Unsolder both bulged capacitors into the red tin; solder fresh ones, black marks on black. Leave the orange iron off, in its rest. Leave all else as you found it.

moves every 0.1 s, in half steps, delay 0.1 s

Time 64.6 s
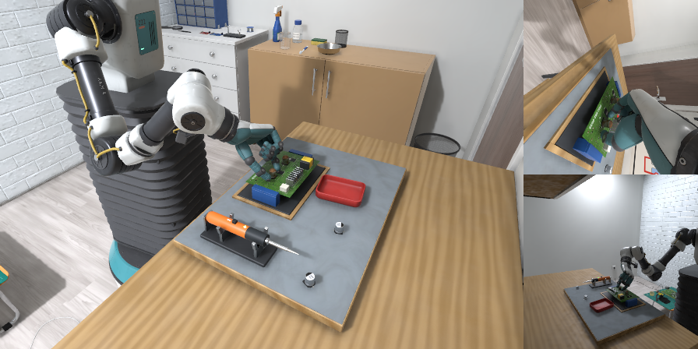C534 R504601400552579468552500585016t515525624i515568626m506544574r490540566l478539559e408603424

Rt500504500i500495500
Ri500494500
Rt500504500i500494500
R499496501i500494500
Rt500503501i501494500
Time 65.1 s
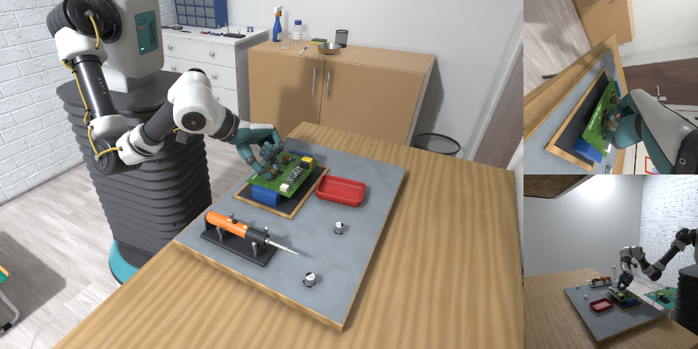C534 R504601400552580469552500585008t515530624i515561626m506544574r490540566l478539559e409603424

Rt500503501i501494500
Rt500501500i500497499
Rm500500499r500500499l501500499
R500496503m500500498r500500498
R500486503t501502499l500500498
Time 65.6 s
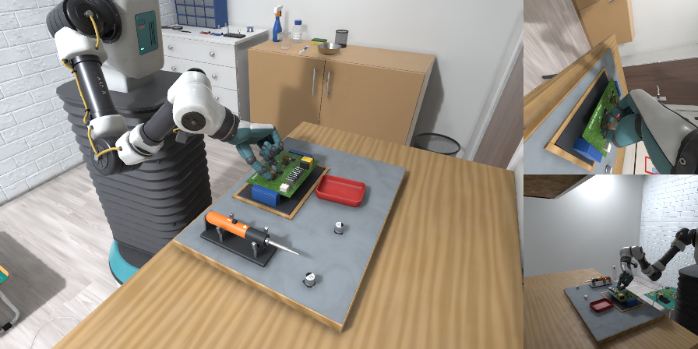C534 R504601400552580469552500585006t515530625i516558626m506544574r490540566l479539559e409602423

R503472503499500499500l500500499
R521456498499498499500
R544448495499496499500
R572450488500494500500
R590460486500492500500
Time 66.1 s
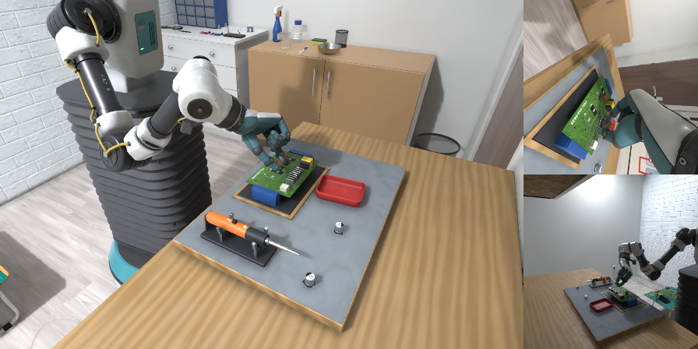C534 R509594399553579469551500586006t515530624i516558626m506544572r490540564l479539558e415600423

R589474485500492500500
R580488488500492500500
R576504487499494499500
R577518488499494499500
R575534488499494499500
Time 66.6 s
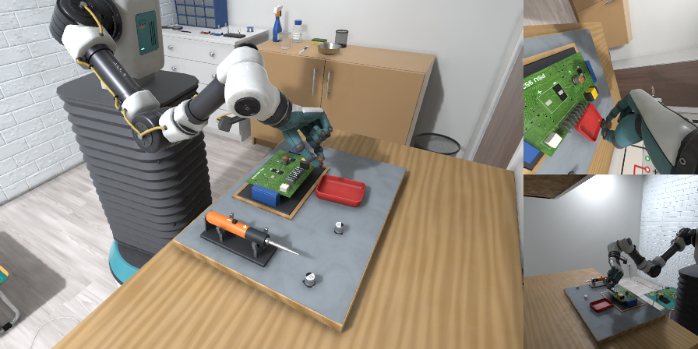C534 R530591395554579473545500589006t515530624i516558626m506544572r490540564l479539558e437587426

R566544488499494499500
R552546491497494500500
R539536493
R523520499
hold
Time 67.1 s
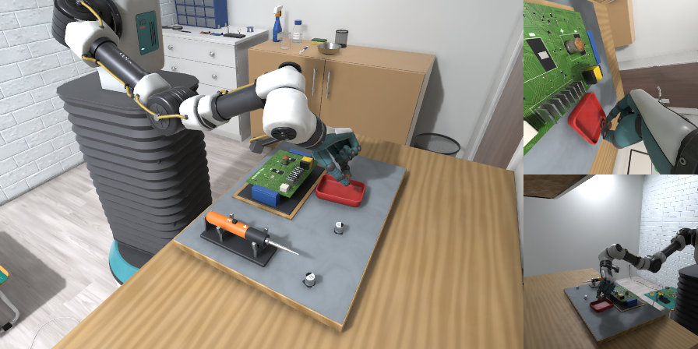C534 R544601393555580475541500591006t515530624i516558626m506544572r490540564l479539558e447576428

R499498501
hold
hold
R499508504
R499522504
R499532507
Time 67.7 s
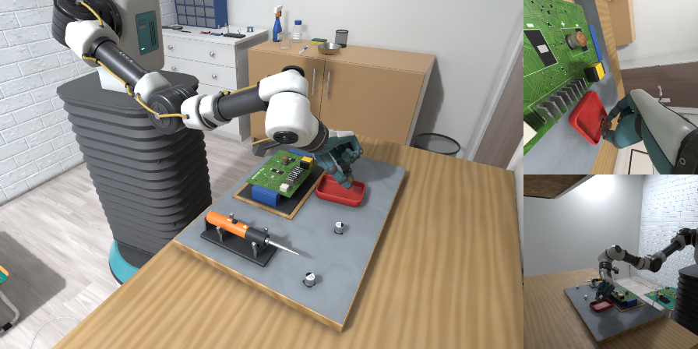C534 R545603393555579475541501591006t515530624i516558626m506544572r490540564l479539558e448575428

R500528506501500499500
R500518506
R497510503
R497502503
hold
